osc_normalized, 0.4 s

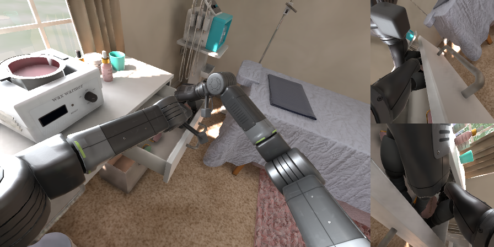R 787 -300 30, 33 -21 -92, 57 82 2, 66, tips 15 -8 124, 15 102 125, 6 44 74, -10 41 66, -22 39 59. L 701 -249 15, 28 1 -96, -62 77 -18, 0, tips 33 -78 95, 29 -110 121, 6 -40 64, -10 -37 59, -22 -37 55. Head -24 18. Camera 319 -41 447, 62 -39 -68, -36 -91 19

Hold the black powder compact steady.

[0.016, -0.013, 0.202, 0.000, 0.000, 0.000, -0.38, 0.000, 0.000, 0.000, 0.000, 0.000, 0.000, 0.000, 0.000, 0.000, 0.000, 0.000, 0.000, 0.000, 0.000, 0.000, -0.002, -0.001, 0.017, 0.000, 0.000, 0.000, 1.00, 0.000, 0.000, 0.000, 0.000, 0.000, 0.000, 0.000, 0.000, 0.000, 0.000, 0.000, 0.000, 0.000, 0.000, 0.000, 0.000, 0.000]
